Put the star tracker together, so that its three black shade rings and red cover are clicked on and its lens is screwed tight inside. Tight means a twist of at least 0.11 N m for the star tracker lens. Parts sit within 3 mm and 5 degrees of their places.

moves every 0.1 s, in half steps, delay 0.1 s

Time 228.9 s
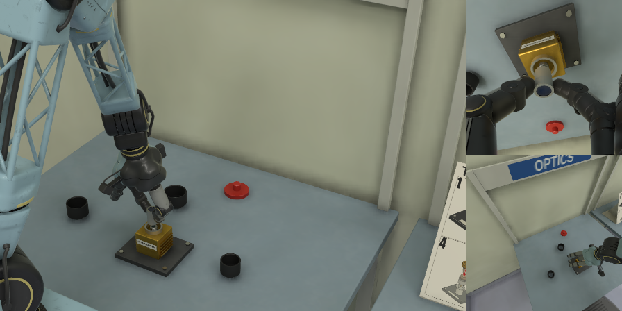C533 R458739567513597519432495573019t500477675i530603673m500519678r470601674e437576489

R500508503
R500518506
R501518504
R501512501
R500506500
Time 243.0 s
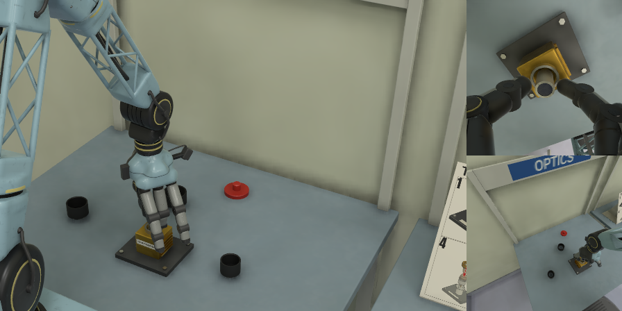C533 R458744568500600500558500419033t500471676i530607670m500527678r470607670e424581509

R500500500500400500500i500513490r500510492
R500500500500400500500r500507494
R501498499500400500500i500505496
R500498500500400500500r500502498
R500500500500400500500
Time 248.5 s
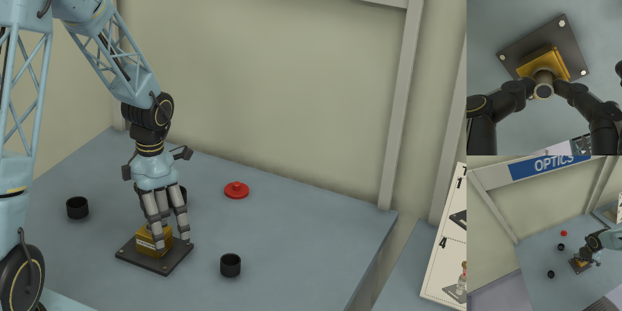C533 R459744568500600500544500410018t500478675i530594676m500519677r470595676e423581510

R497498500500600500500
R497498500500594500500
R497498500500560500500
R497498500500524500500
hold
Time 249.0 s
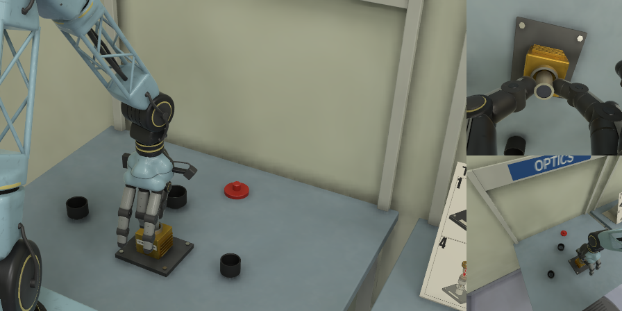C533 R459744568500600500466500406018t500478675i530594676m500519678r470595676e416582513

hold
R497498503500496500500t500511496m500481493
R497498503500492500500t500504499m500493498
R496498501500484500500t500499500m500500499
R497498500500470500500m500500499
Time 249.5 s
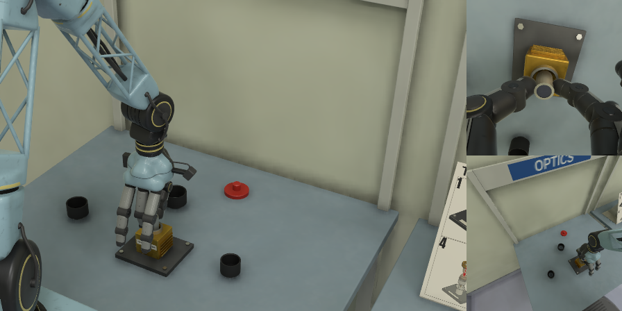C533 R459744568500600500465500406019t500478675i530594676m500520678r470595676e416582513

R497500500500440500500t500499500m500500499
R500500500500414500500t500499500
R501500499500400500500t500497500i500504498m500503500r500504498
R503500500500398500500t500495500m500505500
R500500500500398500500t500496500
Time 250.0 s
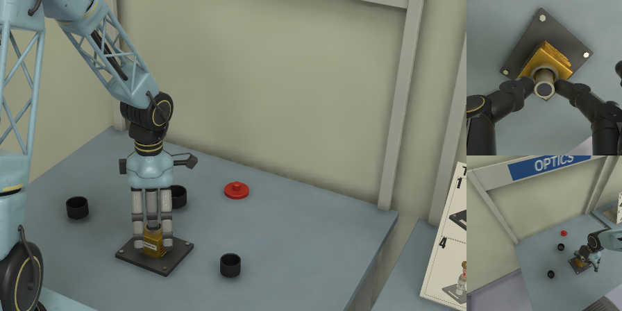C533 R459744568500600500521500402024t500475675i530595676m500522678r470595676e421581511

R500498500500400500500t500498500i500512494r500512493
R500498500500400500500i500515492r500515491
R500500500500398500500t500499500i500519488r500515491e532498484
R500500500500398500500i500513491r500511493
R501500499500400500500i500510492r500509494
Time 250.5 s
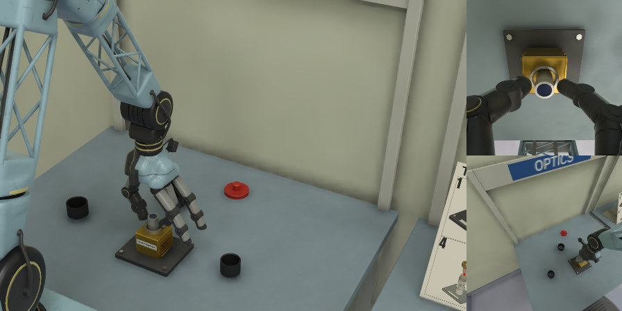C533 R459744568500600500591500457032t500472675i530612667m500527678r470612666e428581508

R500500500500400500500i500507495r500509494
R500500500500400500500i500505496r500507495
R501500499500400500500i500503498
R501500499500398500500
R500500500499398501500i500503497r500501499
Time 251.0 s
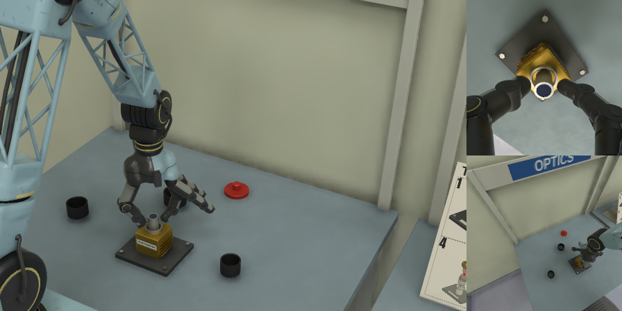C533 R459744568500600500589500545033t500471675i530623659m500527678r470624658e435581504

R500500500499400501500i500501498e535504484
R500500500500400500500i500501499
R501500499500400500500i500503497
R500500500500400500500
R500500500500400500500
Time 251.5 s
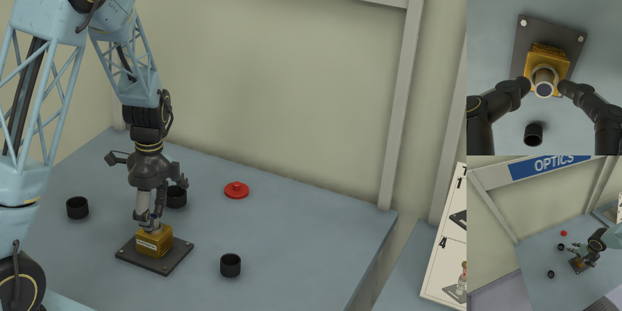C533 R459744568500600500518500598033t500471675i530622660m500527678r470625657e442582501

R501500499500400500500
R501500499499400501500e542508486
R500500500499400501500
R500500500500398500500
R500500500500398500500
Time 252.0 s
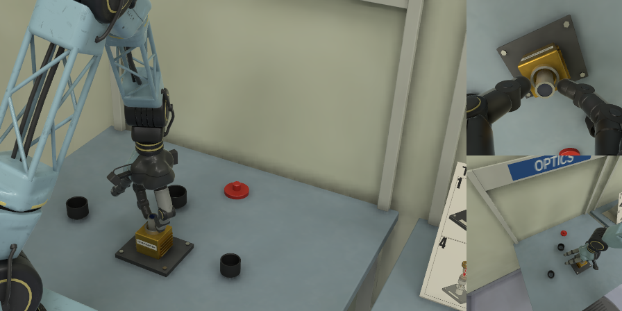C533 R459744568500600500434500575033t500471675i530622659m500527678r470625657e452584497

R500500500500400500500
R503502500500400500500e549518481
R500500500500400500500t500501500i500503498m500499500
R499500499500400500500t500504500m500496500
R500500500500406500500t500508500m500492500
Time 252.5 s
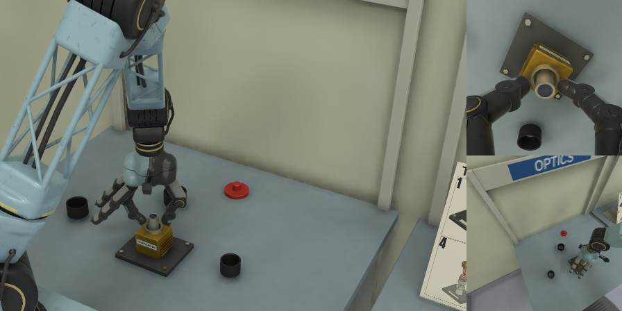C533 R459744568500600500400500493033t500471675i530623659m500527678r470625657e463587492

R500502500500442500500t500504500m500496500
R500500500500482500500t500504500m500496500
R500500500500512500500t500504500m500501500
R500500500500530500500t500504499i500500501m500493498r500499501
R500500500500558500500t500515494i500494505m500475490r500495504
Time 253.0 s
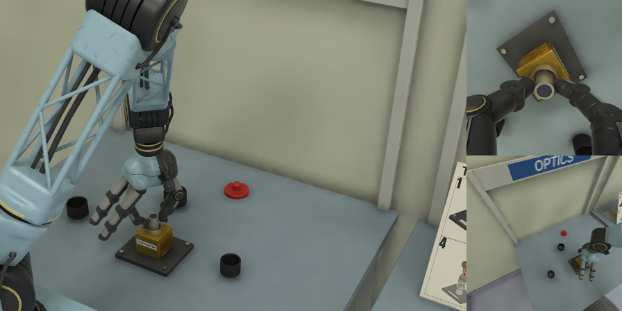C533 R459744568500600500411500454022t500477676i530625657m500522678r470625657e468590490

R499500501500584500500t500524488i500493506m500460479r500493506
R499500501500600500500t500526487i500490508m500459477r500492506
R501498501500604500500t500525488i500494505m500460478r500492506
R501498501500602500500t500525489i500496503m500461480r500492506
R501498501501602499500t500524489i500498501r500492505
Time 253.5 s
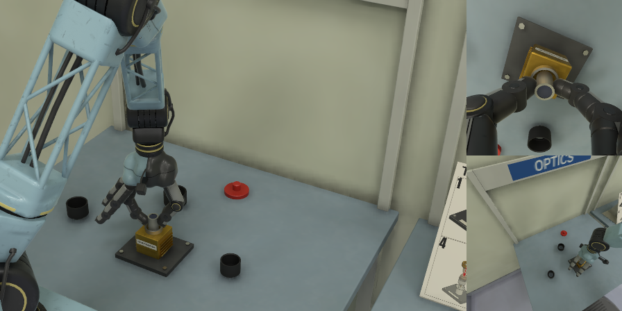C533 R459744568500600500403500524017t500479675i530611668m500520677r470616664e458586494

R501498501501602499500i500498501r500492505
R501498501500602500500i500498501m500462480r500492505e466490514
R501498501500602500500i500495503r500492505
R501498501500602500500t500523490i500494503r500492505
R501498501500602500500i500495503r500493503
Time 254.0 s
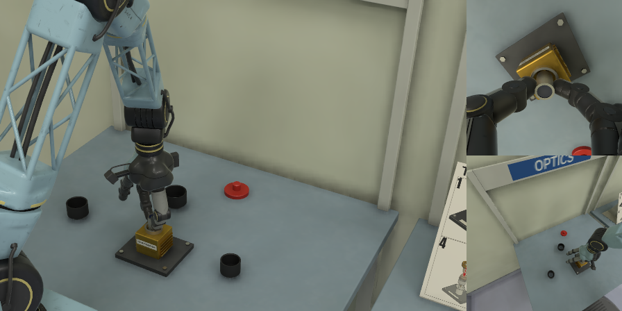C533 R458744568499600500460500592018t500479675i530607670m500520677r470604672e449583498

R503498500500602500500i500495502r500496502
R503498500499602499500i500495502m500463481r500497501
R503498500499602499500
R503498500500602500500i500495502r500498501
R501498499500602500500
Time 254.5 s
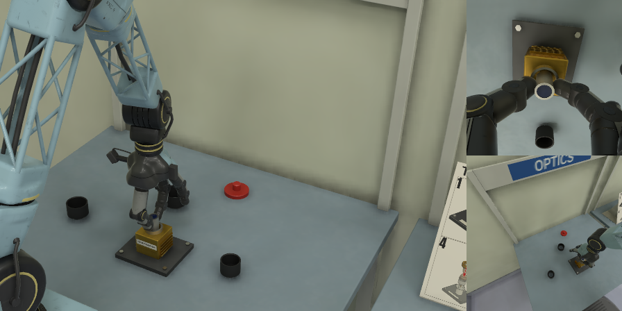C533 R458745568500600500549500587018t500479675i530598675m500520677r470596676e440582503

R501498499500602500500
R501498499500602500500e476498507
R501498499500602500500t500523490m500464482
R501498499500600500500
R500498497500600500500
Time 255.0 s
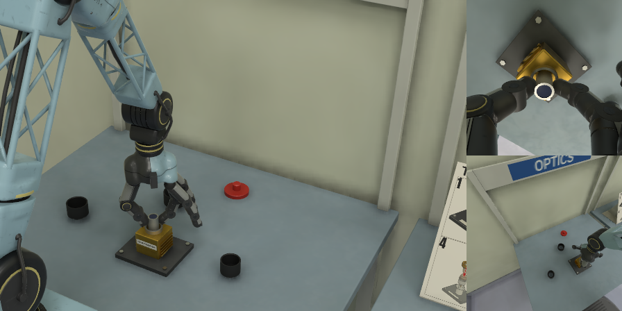C533 R459745568500600500599500514018t500479675i530595676m500519677r470595676e433581505

R500498497500602500500
R499498499499602501500m500465483
R499498499499600501500
R499498499500586500500
R499498499500570500500t500522490m500466483
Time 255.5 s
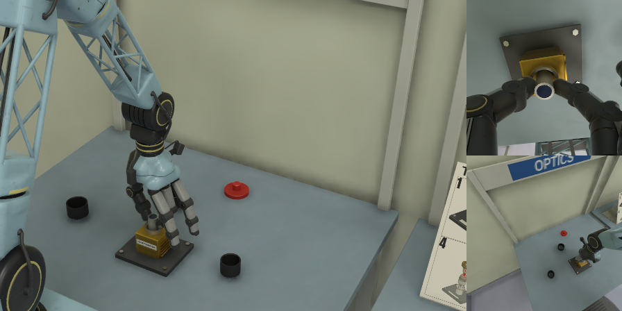C533 R459745568500600500572500430018t500479675i530595676m500519677r470595676e426581509

R499498499500554500500
R499498499500542500500t500522491
R499498499500530500500m500467484
R499498499500520500500
R500498500500510500500
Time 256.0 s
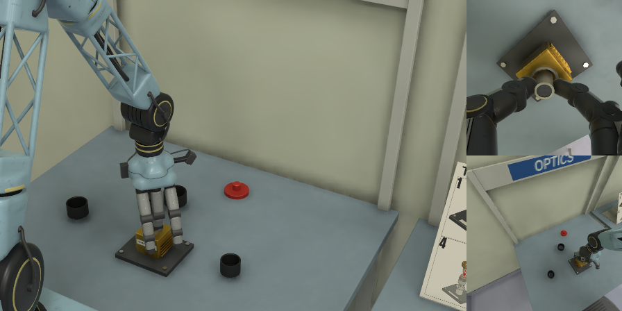C533 R459745568500600500532500405018t500479675i530595676m500519677r470595676e422581511

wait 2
Rt500511496m500483493
Rt500499500m500499500
Rm500501500
hold
Rt500500499
Rt500499500m500500499
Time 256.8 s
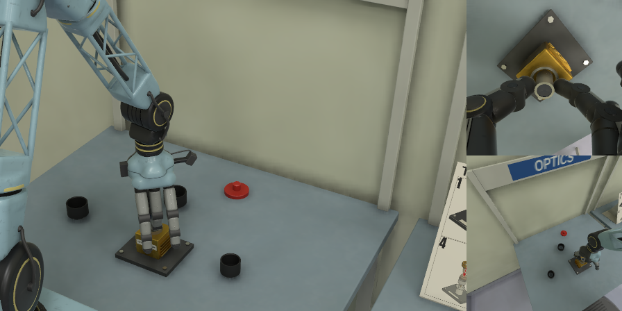C533 R459744568500600500528500404022t500477675i530595676m500522678r470595676e421581511

Rt500495500i500502499m500504500r500502499
Rt500492500i500515492m500507500r500515492
Ri500517491r500522487
Rt500496500i500516490r500521486
Ri500515489m500501500r500514490
Ri500512490r500509493
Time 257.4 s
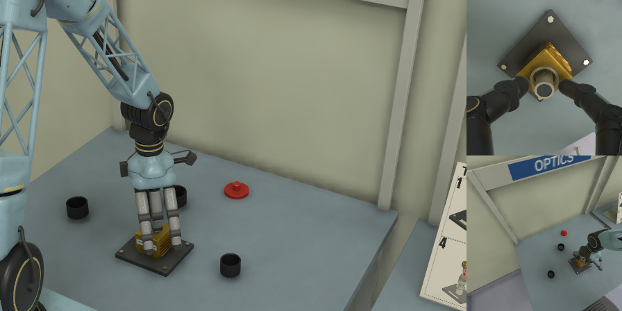C533 R459744568500600500528500404036t500469675i530613666m500529678r470617663e421581511

Ri500509493r500505495
R499498499
R499494499r500502498
R500486500r500505496
R500484500r500505496
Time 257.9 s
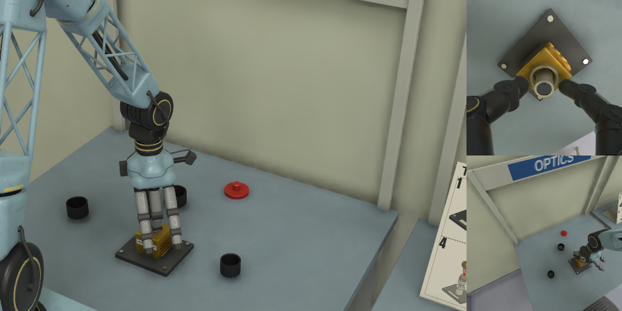C533 R459744568500600500528500404036t500469675i530624657m500529678r470621661e421581510

R500490500
hold
hold
R513480496500498500500
R528464488503494497500t500497500m500503500
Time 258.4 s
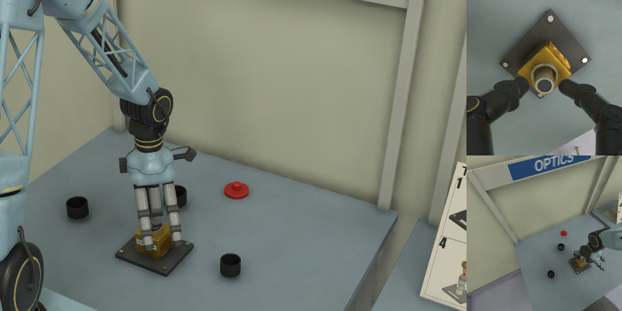C533 R459742568500600500528500404036t500469675i530624657m500529678r470623658e420580509

R558474475506486491500t500494500i500501500m500506500
R580500467508476486500t500491500m500509500
R593520462510470482500t500489500m500511500
R594526461511470480500
R593530460510470479500
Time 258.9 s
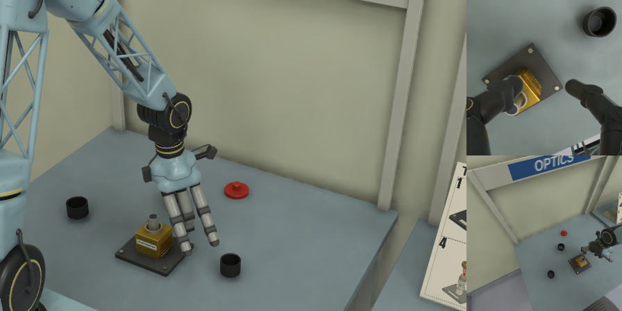C533 R477740561509599508545502411056t500460675i530624658m500539678r470623658e424578503

R592534461510470479500
R585538465508472480500
R578536467505476480500
R562540474504482484500
R544542481504490490500
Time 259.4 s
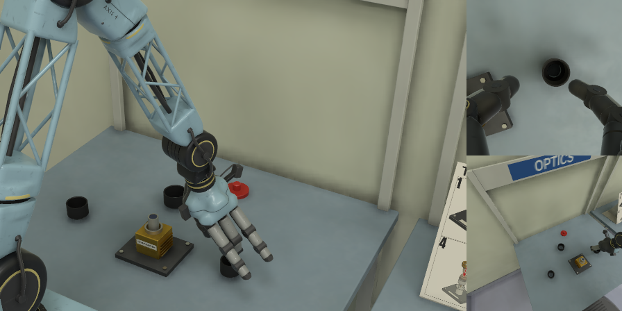C533 R498748552522596518566498425062t500456675i530624658m500542678r470623658e438581502

R525532488503496494500
R510516496
hold
hold
R497514503
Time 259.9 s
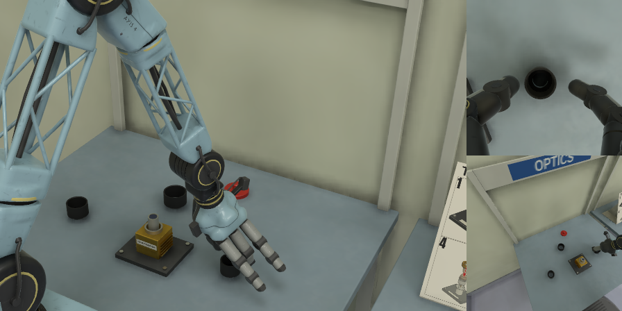C533 R503754550525595520568497427062t500456675i530624658m500542678r470623658e446584503

R493530507t500501500m500499500
R494538506t500505500m500495500
R499536501
R499522499t500501500m500498500
Rt500504500i500499500m500494499r500499500
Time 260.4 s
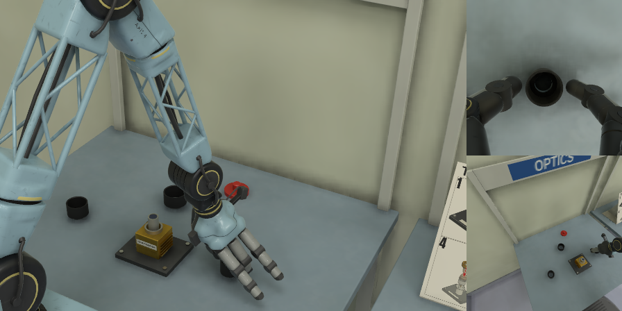C533 R502761551525595520568497427055t500460675i530624658m500538678r470623658e450588508

Rt500500501i500501499m500499500r500501499
Rt500503500i500501499m500495500r500501499
Rt500501500i500504496m500500501r500504496
Rt500504500m500496500
Rt500505500i500503497m500495500
Rt500505500
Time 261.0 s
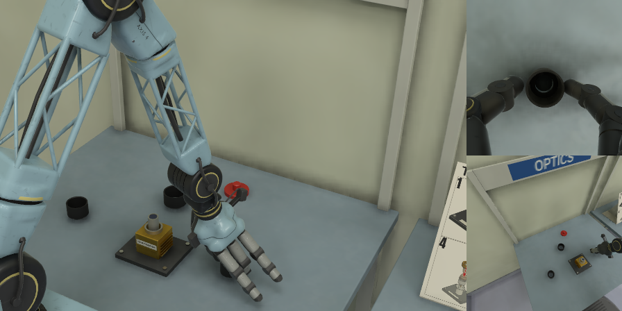C533 R502762551525595520568497427049t500462676i530621660m500534678r470620661e451588509

Rt500505500m500495500
Rt500502499m500497499
Rt500505499i500501499m500492498r500502498
Rt500508498i500497503m500487496r500498502
Ri500493505m500487496r500495504
Rt500509498i500493506m500486497r500494505
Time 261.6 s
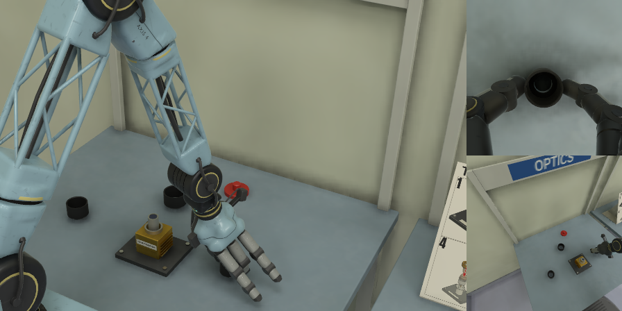C533 R502762551525595520568497427041t500466676i530618663m500530678r470617664e451588509

Ri500492506m500487497r500493505
Ri500492505r500494504
hold
hold
R500474500i500494503r500503498
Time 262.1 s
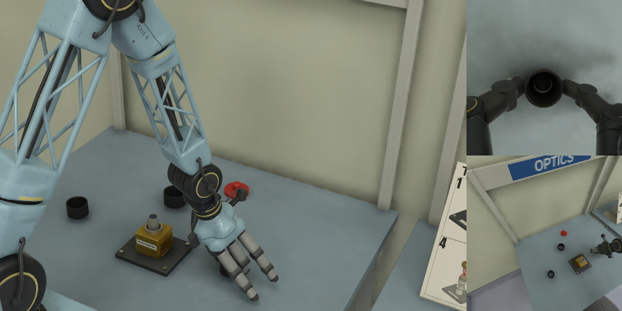C533 R502762551525595520568497427041t500466676i530606671m500530678r470605672e451588509

R497446500499498501500i500493504
R487418504500490500500
R476410507500484500500i500495502r500503498
R456416516499482501500
R434428525499480501500
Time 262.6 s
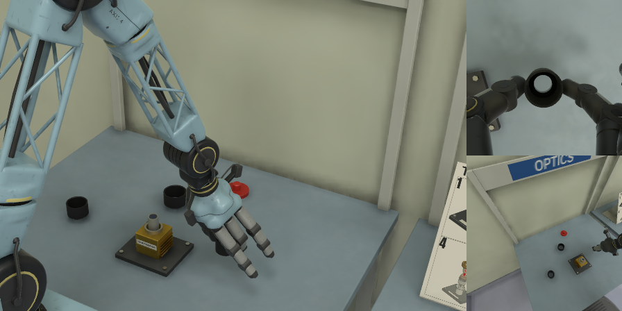C533 R498745552523595522574497432041t500466676i530597675m500530678r470605672e441581499

R417444530499478501500i500498501
R410456532500478500500
R406468533500480500500
R404476538500480500500
R404482535500480503500
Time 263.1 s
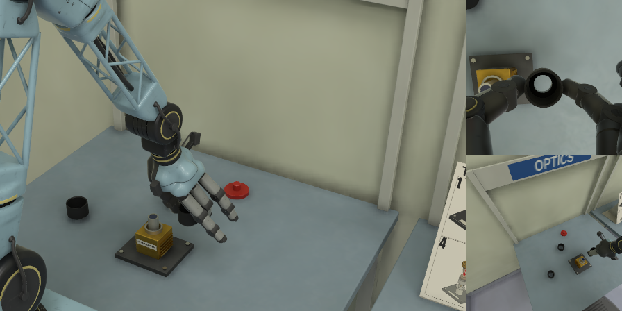C533 R476733560520595525585496447041t500466676i530595676m500530678r470605672e424574488

R411488533501482501500
R431504527501488501500
R452518517
R477516509
R493506501
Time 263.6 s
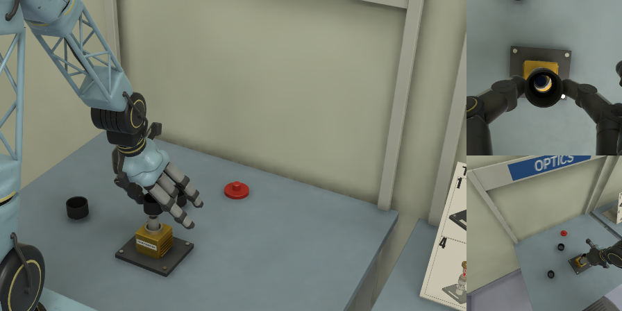C533 R459733567516595527590497456041t500466676i530595676m500530678r470605672e418573487

hold
hold
R503506500t500512497i500502499m500483495r500504497
R503510500501498501500t500521493i500505498m500469488r500505496
R503512500t500530489i500503498m500457480r500505497
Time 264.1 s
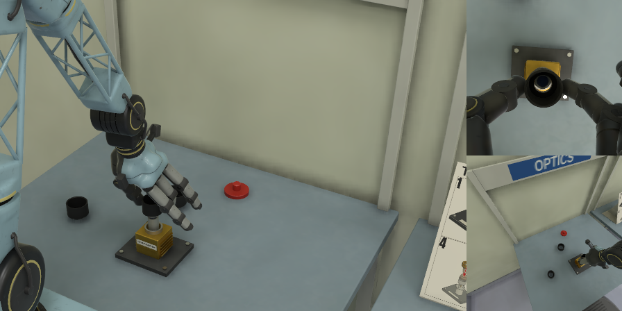C533 R459734567516595527590497456040t500466676i530596676m500530678r470605672e418573488

R500510500i500500499r500504497
R499508499i500498501r500503498
R500510500i500498501m500458481
R500516500t500528490i500498501
R500520500
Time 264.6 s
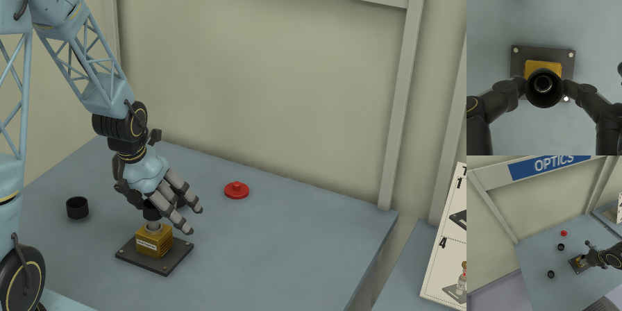C533 R459737567515595528590498457039t500467675i530596675m500529678r470605672e420574490

R500524500
R501524499t500527490m500459482
R500520500
R500514500
R500514500
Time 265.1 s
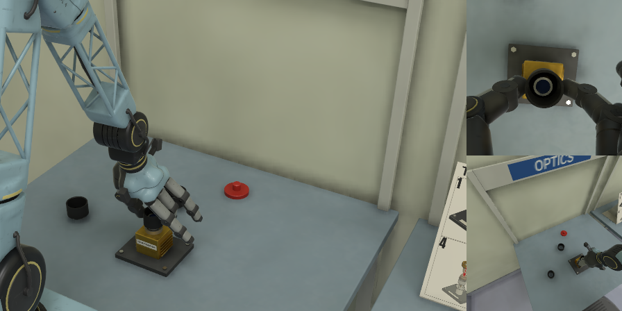C533 R459742567515595528590498457039t500467675i530595676m500529678r470605672e422576496

R500514500
R500516500
R500516500
R500520500
R501524499
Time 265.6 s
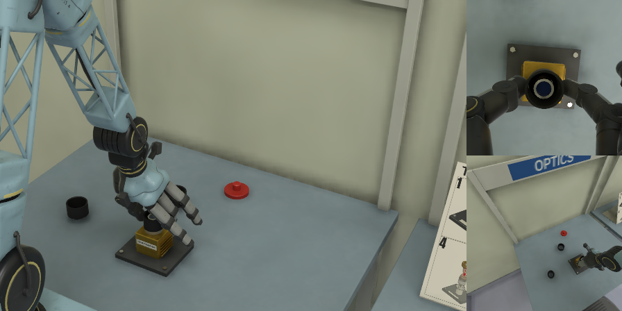C533 R459745568515595528590498457039t500468675i530595676m500529677r470605672e423577499

R501522499t500529490m500457481
R501522499t500530489m500456479
hold
hold
R501516499t500526491i500498501m500461484r500502499
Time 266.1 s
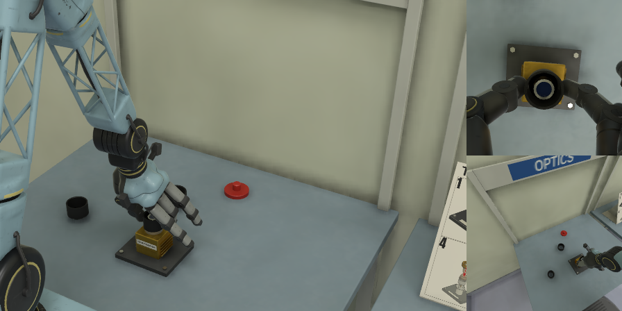C533 R459745568515594529590498457038t500468675i530595676m500529676r470605672e424577500

R501510499t500520494i500497501m500469489r500501499
R500508500t500514497m500477494
R500504500t500511498i500499501m500482496
R500502500t500510499i500501500m500485497r500498501
R500500500t500509498m500487497r500496502
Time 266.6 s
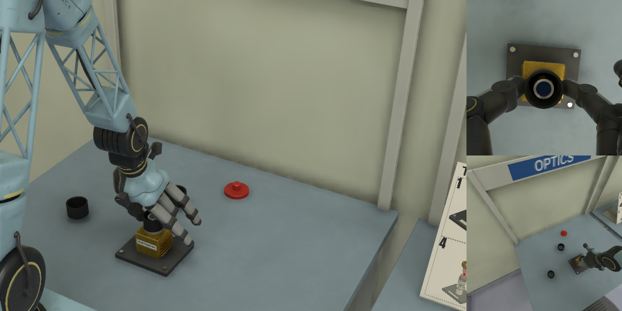C533 R459745568515595528590498457040t500466675i530593677m500530677r470606671e423577499

R500494500t500508499m500489498
R500490500t500507499i500501499m500490498r500497502
R500490500t500506499m500490498r500497502
Ri500502499m500491498r500498501
Ri500502499r500501499
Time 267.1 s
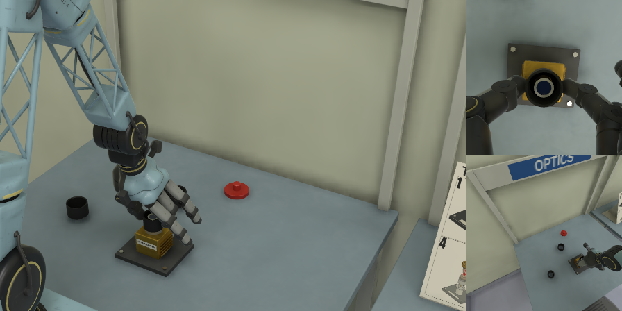C533 R459744568515595528590498457041t500466676i530594676m500531678r470601674e423577498

Ri500503499
Rt500504499m500493498r500501499
R500496500t500501500i500500501m500498500r500499501
R500492500t500499500i500498501m500501500r500498501
R500488500
R501484499t500499500m500501500
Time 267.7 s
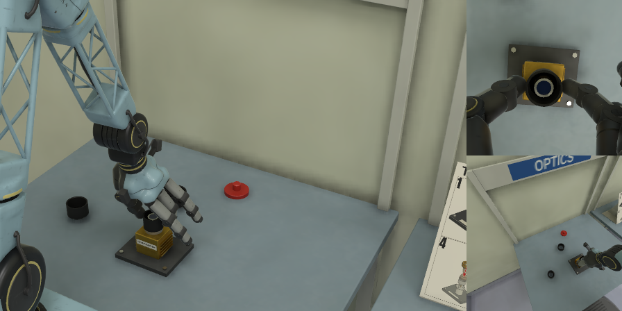C533 R459742568515595528590498457044t500465676i530595676m500532679r470600674e422576497

R501478499t500499500
R500474500t500497500m500503500
R499480499t500493500i500510495m500507500r500509495
Rt500495500i500517491r500516490
Ri500519488m500504499r500516489
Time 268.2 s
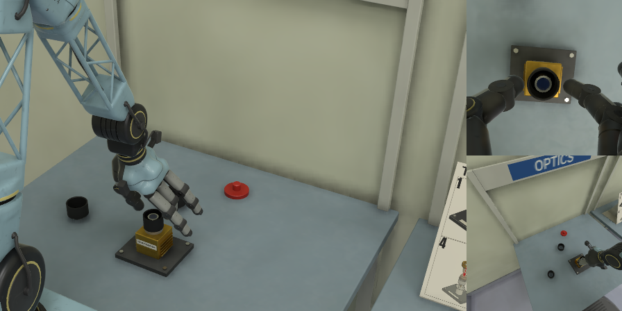C533 R459737567515595528590498457053t500461676i530600674m500537679r470604672e420574492

Ri500516489r500514490
R499496501i500513490r500510492
R490480507r500507494
R477462514500498500500t500499499i500506495m500501500
R452462532500492500500t500495499m500505500r500505496
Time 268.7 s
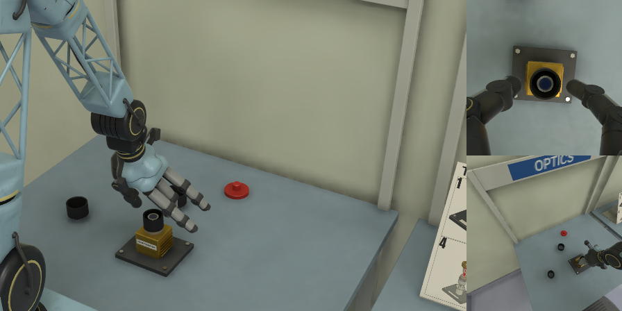C533 R457735569515595528590498457057t500459676i530622659m500539678r470621661e419574491

R428476547499486499500t500493500m500507500
R413490560499482499500
R409496562500480500500m500503500r500501499
R409502559500478500500
R410506560501478501500
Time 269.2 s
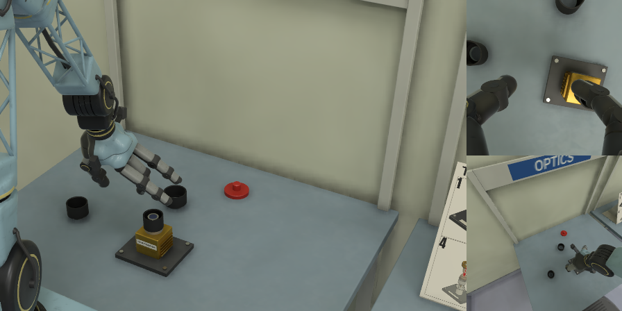C533 R438730582512595529595497470070t500453676i530624657m500545678r470625657e412574491

R410512560501478501500
R411518559501478501500
R414530556501478501500
R420542553501478501500
R435560543501480501500
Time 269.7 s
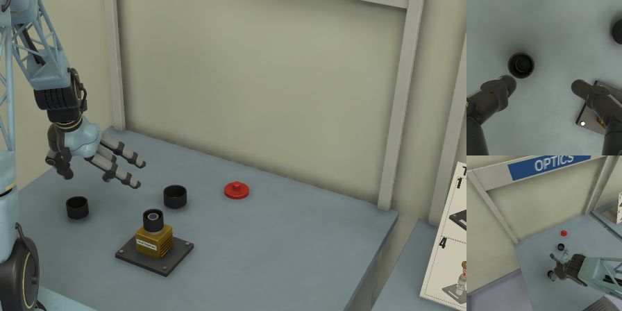C533 R415735597506595531599497489070t500452676i530624657m500545678r470625657e407577503

R455576531501484501500
R476576516501490501500
R493562504503494500500
R501534499
hold
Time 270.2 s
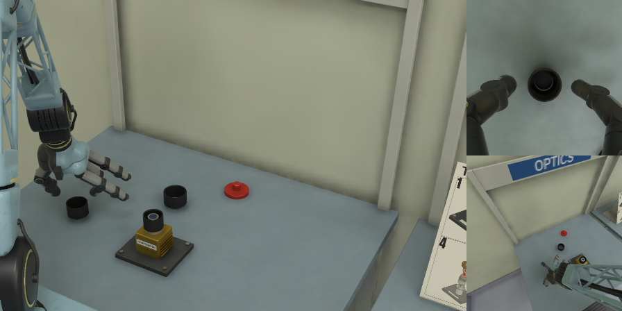C533 R407752603503595532600497500070t500452676i530624657m500545678r470625657e404586521

hold
hold
R501500499
hold
R501500499
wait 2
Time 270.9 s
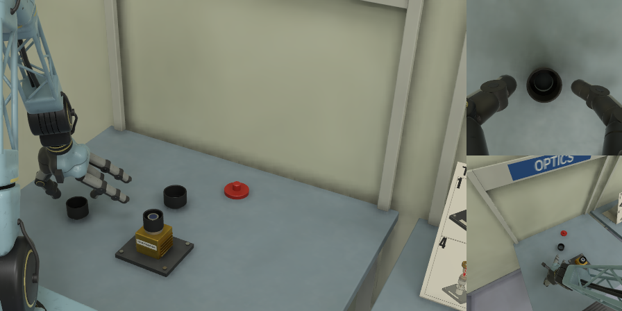C533 R407753602503594533600497500070t500452676i530624657m500545678r470625657e404586522

R501518496
R503536491t500502500m500498500
R503546494t500505500m500495500
R501540499
R500524500t500503500i500500501r500499501
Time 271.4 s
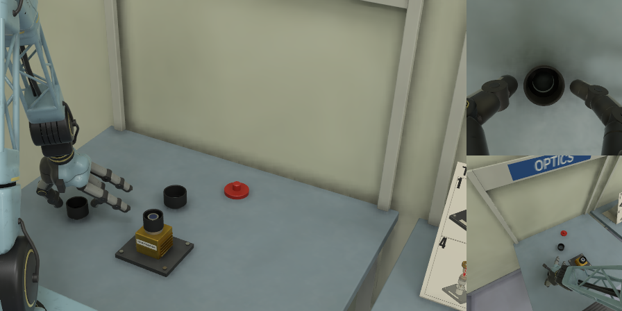C533 R408760602503595533600497500065t500455676i530624657m500543678r470625657e403589527

Rt500506499i500496504m500492499r500496504
Rt500501500i500501500m500499500r500499500
Rt500505499i500498502m500494499r500499501
Rt500501500i500502498m500500501r500503498
Rt500504500m500496500
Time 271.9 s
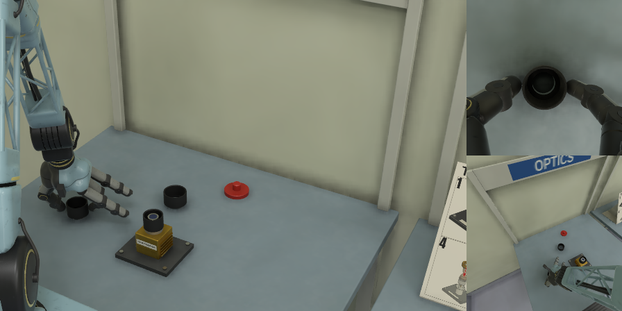C533 R408762601503594533600497500054t500459676i530623659m500536677r470621660e403591530

Rt500504500i500502498m500496500
Rt500504500m500495500
Rt500500501m500499500
Rt500503500i500501499m500495499r500500499
Rt500507499i500498502m500490498r500496503
Rt500509498i500493505m500487497r500493506
Ri500491507r500493506
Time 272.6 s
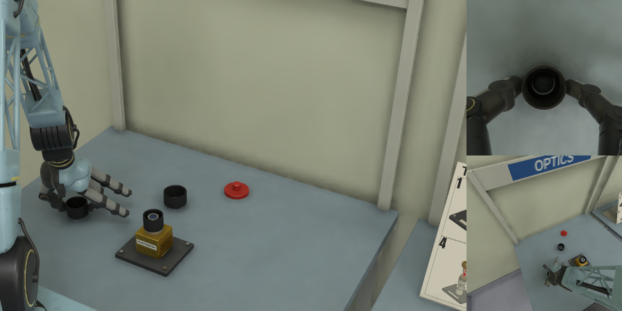C533 R408762601503594533600497500048t500462676i530621660m500534678r470619662e403591530

Rt500510498i500492506m500486497r500494504
Rt500509498i500496502r500495504
Ri500499501r500495503
R500494500r500494504
R501470499
